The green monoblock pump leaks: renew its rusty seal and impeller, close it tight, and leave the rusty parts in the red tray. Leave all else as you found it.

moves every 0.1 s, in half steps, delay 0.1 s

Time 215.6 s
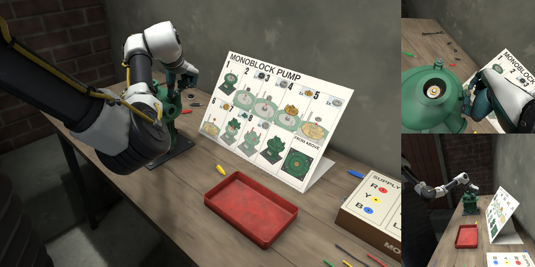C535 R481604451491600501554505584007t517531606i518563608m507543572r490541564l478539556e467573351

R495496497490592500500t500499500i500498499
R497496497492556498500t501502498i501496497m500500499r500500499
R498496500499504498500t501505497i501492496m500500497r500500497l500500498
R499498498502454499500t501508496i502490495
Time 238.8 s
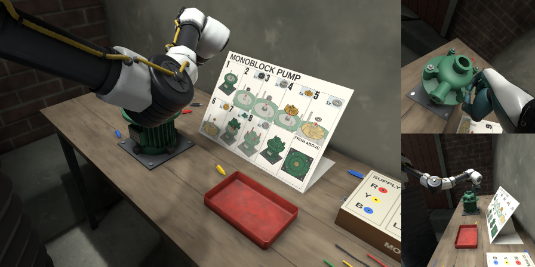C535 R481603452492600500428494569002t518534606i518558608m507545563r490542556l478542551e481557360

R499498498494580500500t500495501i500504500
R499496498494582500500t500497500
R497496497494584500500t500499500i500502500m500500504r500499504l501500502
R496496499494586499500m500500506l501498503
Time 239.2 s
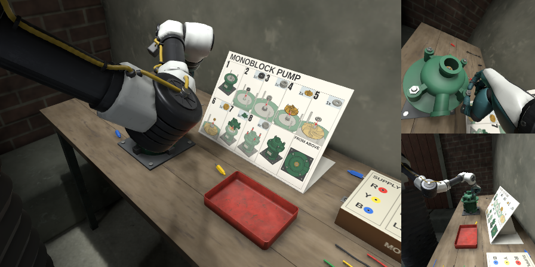C535 R481604451491600499475499597008t518530606i518563608m507544564r490541557l478541552e483561349

R496498499492592498500m500500506l501499505
R499498498492604498500t500500501i499501500m500500506r500500505
R499496498490612500500t500504501i500495500m500500505r500500506l500500505
R497496497490616500500l500500503
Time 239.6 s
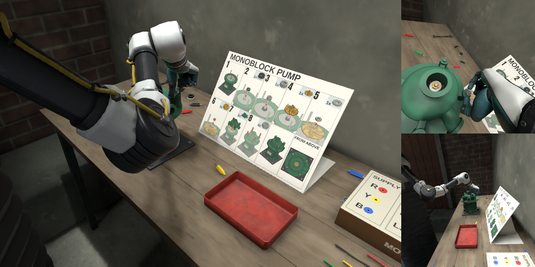C535 R481604451491600500541504591009t518530606i518564608m507543571r490540562l479539557e472571349

R494496499490604498500t500505500i501494500
R494498499490586498500t500499499i500499499
R497498497494542499500t500502498i500497498m500500499r500500499l500500499
R499498498498488500500t501505497i501494496m500500497r500500497l500500497
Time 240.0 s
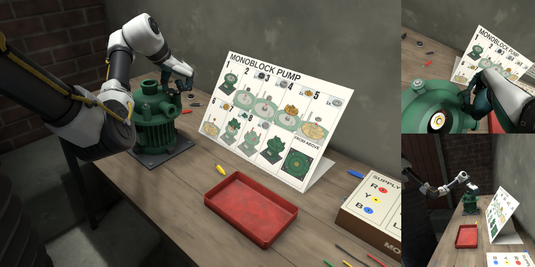C535 R481603451491600501592508538003t518533607i518559608m507543574r490540566l479539560e452576363

R501496496502440499500t501508496i502492495l501500497
R500494498508404500500i501493496m500500497r500500497
R500494500510388500500t500508497i501491496m500500497r500500497l501501498
R498494500511386499500m500500497l500500498
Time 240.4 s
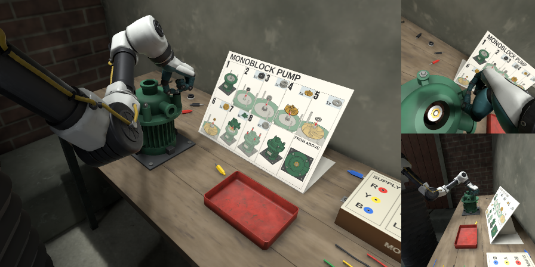C535 R481604451491600500574507567001t518534605i519558607m507543571r491540563l479539557e460576356

R498492501510392500500m500500497r500500497l500500498
R498492501508402500500m500500497l500500498
R498492501508412500500i502491495m500500497r499500497l500501498
R496492499508414502500
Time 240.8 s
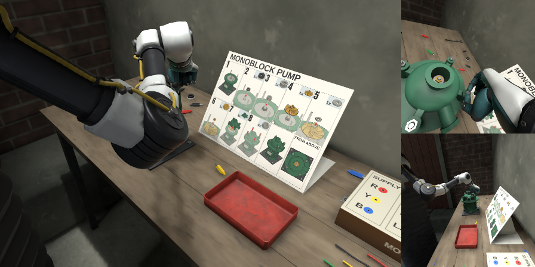C535 R481603451492600499505501600001t518535606i518557608m507543567r491540560l479540554e479565348

R498492500508416502500m500500497r500501498l500501498
R498492500508418502500
R496490499508422502500
R496490501508430502500m500501499r499501499l500501499
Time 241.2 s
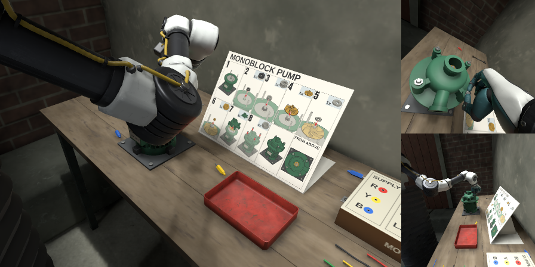C535 R481603451492600499447497585000t517535605i519557608m507544564r490541557l478541552e483558354

R496490499506454501500
R496492499504480501500
Rt501508497i501490494m500501500r500502499
hold
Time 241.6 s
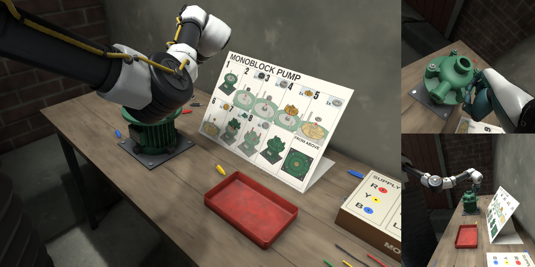C535 R481602451492600500422494562001t517535606i519557608m507544563r490542557l478542551e480556363

Rt502507497i502492496
R498498500498518500500t501503499i501497498r500499500
R498504500496542499500t500499500i500501500m500499500
R499506498494564500500t500497501i499503500
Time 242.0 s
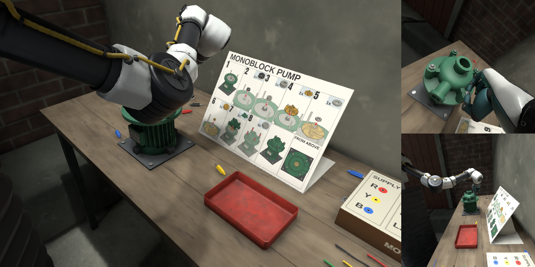C535 R481602452492600500424494565001t518534606i519557608m507545563r490543556l478542551e480556362

R499506498494576500500t500495501i499505500
R499500498494580500500t500494502i499506499m500499504r500498502l500499501
R499496498494580499500t500498500i499505499m500499506r500498506l501498505
R497496497494582499500m500500506r500499506l500499504
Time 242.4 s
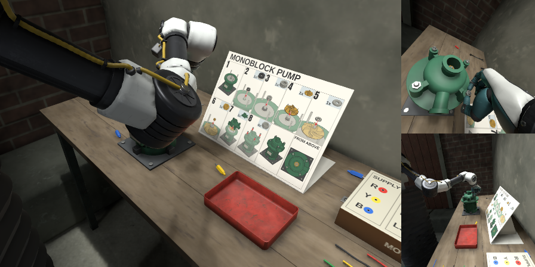C535 R481604451491600499466498594008t517529607i518562608m507544564r490542556l478542551e483560350

R497498497494584500500i500501500m499500506r500500504l500499503
R499498498494594500500i500499500m499500505r500500502l501498503
R499498498492606500500t500504500i500497500m500500504r500500504l501499505
R497498497490614500500t500505500i500495500
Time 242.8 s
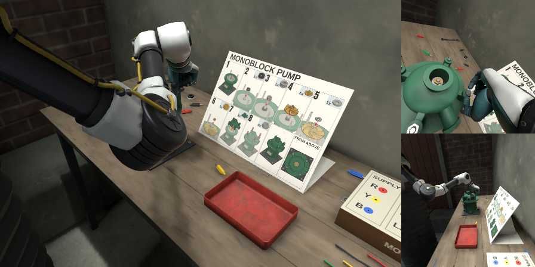C535 R481603451491600500528502596010t517529607i518565608m506543572r490540562l478539556e475569348

R497498497488614499500i501495500
R494498499488600497500t500501500i501495500
R494498499490576498500t500498499i500499499
R498498500496524499500t501502498i500497498m500500499r500500499l500500499
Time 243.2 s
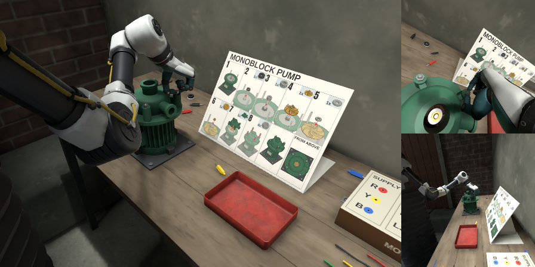C535 R481603450491600501588507546004t517533607i518560608m507543574r490540566l479539560e454576361

R499498498500472500500t501506496i501494496m500500497r500500497l500500497
R501496496504428499500i501493497l501500497
R500496498508400500500t500504498i501496498m500500497r500500497
R500494500508386500500t499505498i501495498m500500497r500500497l501501497
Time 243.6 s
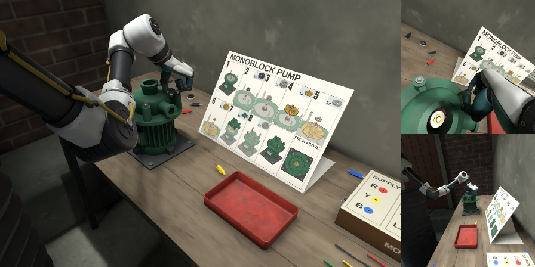C535 R481604451491600500582507556002t519533605i518558607m507543571r490540564l479539557e457576359

R498492500508386500500t499506497i501494497m500500497
R498492500510394500500m500500497r500500497l500500498
R498492500510406502500t500508497i502491495m500500497r500501497l500500498
R498492501510412502500t499508497i502490495m500500497l500500498
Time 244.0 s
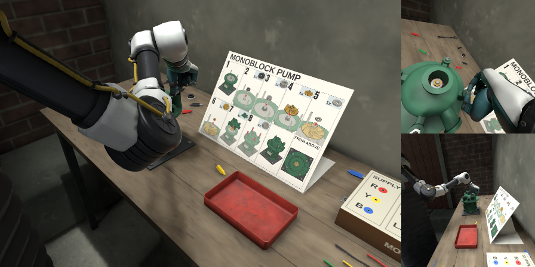C535 R481603451492600499516502599001t519535605i518558608m507544568r490540560l479540555e477567348

R496490501510414500500m500500497r500501497l500501498
R496490501508418500500l500501498
R500490502508418500500m500501498r500501498
R500488502508424502500
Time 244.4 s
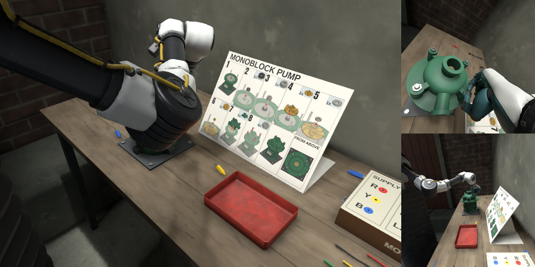C535 R480603451492600499456497590001t520535606i519558608m507544564r490541557l479541552e483559352

R500486502508436502500
R500488502506460501500
Rr499501499l500501500
Rt497506497i501493496
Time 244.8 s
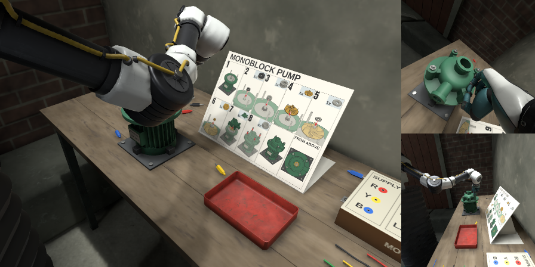C535 R480603451492600500422493562000t520536606i519556607m507545563r490542556l478541551e480556363

hold
R501494504500504500500t498504498i501495497
R503498505498526500500t500502499i501498499
R503504505496550499500t501499500i500501500
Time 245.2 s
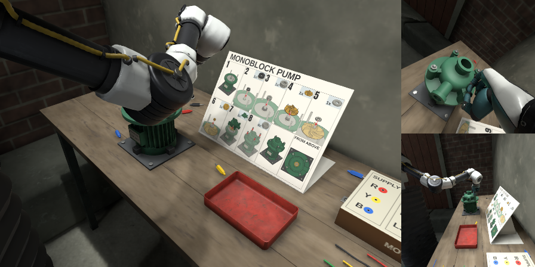C535 R480602451492600500422493562000t519535606i519555607m507545563r490543556l478542551e480556363

R504504501494568500500t501497501i500504500
R504502501494576500500t500495501i499506500
R502500500494582500500t498494500i499507500m500499505r500498504l500499501
R497498497494582500500t498497500i499506500m500498507r500499503l501497503
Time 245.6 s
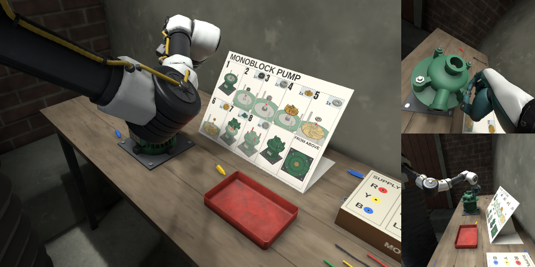C535 R481603451492600500457497590005t520532607i519560608m507545563r490543556l478542551e483559352

R495496497494582500500t498500500i499503501m500499508r500498507l501498506
R495496497494584500500m499500506r500499504l500500504
R497498497492596500500i500499500l500500503
R499498498490608500500t500505500i501495500m500501503r500500504l501499503
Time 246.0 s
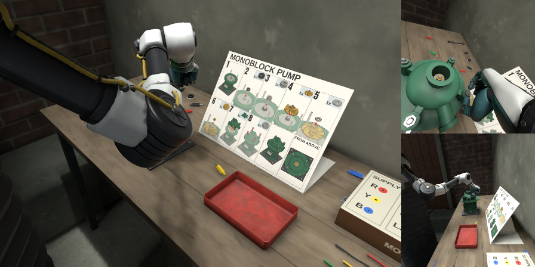C535 R481603451491600500516501599009t518529607i517565608m506543572r490540562l478540556e478567347

R497498497488616499500l501499503
R494498499488612499500i500495500
R494496499490594498500t500497500
R496496499492562498500t500500498i500498498m500500499
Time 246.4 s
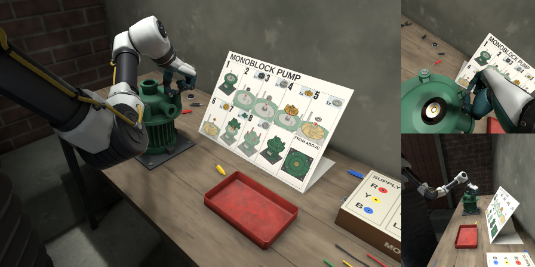C535 R481603450490600501582507556004t517533607i518560608m506544574r490540566l479539559e457576359

R496498499496508499500t501504497i501495497m500500497r500500497l500500498
R499498498502458499500t501507496i501493496l501500497
R501496496506416500500t501502499i501497498m500500497r500500497
R500494498508394500500t500503500i501497499m500500497r500500497l501501497
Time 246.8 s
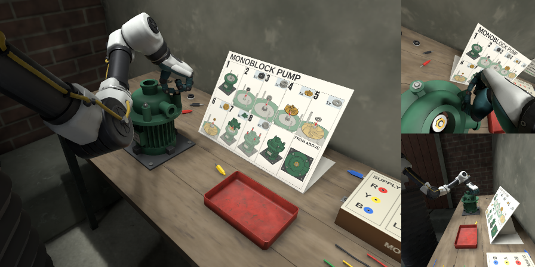C535 R481604451492600500588507546003t518533605i518558607m507544572r490540564l479539558e454576361

R500494500510384500500t499504499i501496498m500500497
R498494501510386500500t499505498i501494497m500500497r500500497l500500498
R496492501510396500500t500506498i501493497m500500497r500501497l500500498
R494492500510406502500t499507497i501492496m500500497l500500498
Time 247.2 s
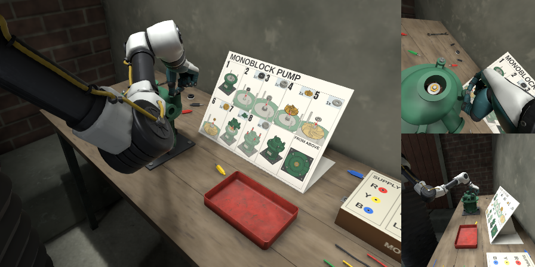C535 R481604451492600499529503596002t519534606i519558607m507544568r490540561l479540555e474569349

R491492502508414502500i502491495m500500497r500501497l500501498
R492492500508416502500m500500497l500501498
R494490500508418502500t501508497i502489494m500501498r500501498
R496488501508420502500m500501498l500501499
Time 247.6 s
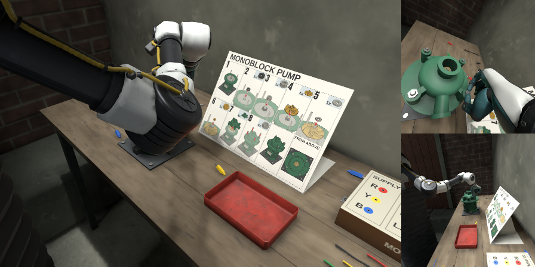C535 R481603451492600499465498594001t517535605i519558608m507544564r490541557l478540552e483560350

R494488500508428502500t500508497r500501499l500501499
R494490499508444500500
R496492499504470501500
R496494499t500508496i502492495r499501500
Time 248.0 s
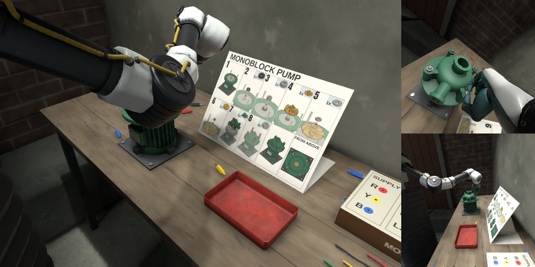C535 R481602452492600500424493565001t518534606i518556608m507545563r490542556l478542551e480556362

Ri501493495
Rt500507496i501495497
R497500497498510500500t500505498i500497498
R499504498496534499500t500501500i500499500
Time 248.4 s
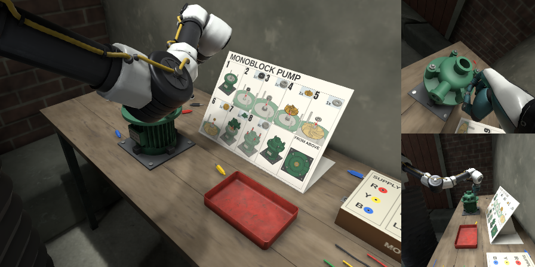C535 R481602452491600500421493561001t517534607i519555607m507545562r489543556l478542551e479556364

R499508498494558499500t500498500i500502500
R499508498494572499500t501496500i500504500
R499508498494580500500t500494500i499508500m500499502r500499501l500499501
R500504498494584500500t500494500i499508500m500499506r500500503
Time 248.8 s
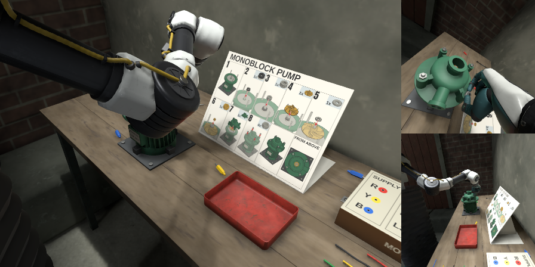C535 R481602451492600500447496585004t517532606i519558607m507545562r489543556l478542551e483558354

R499500498494584499500t500499500i499505501m500498507r500499504l501498505
R497498497494584499500t500502500m500499507l501499504
R497496497492588498500i500499500m500500506r501497504
R499496498492600500500i500499500r501498504l500500502
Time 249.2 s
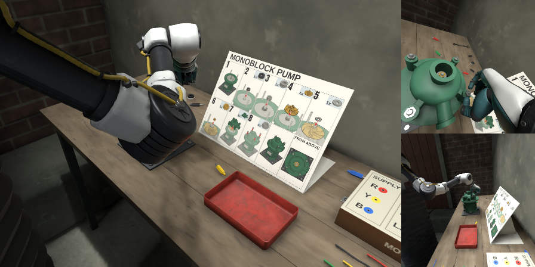C535 R481604451491600500505501600011t517528607i518565608m507543570r490542560l478539555e480565347

R499496498492612500500t500505500i500495500r500499505l501499504
R499498498490618498500t500504500
R495498497488610497500i500495500
R494496499490588498500t501500500i500497500
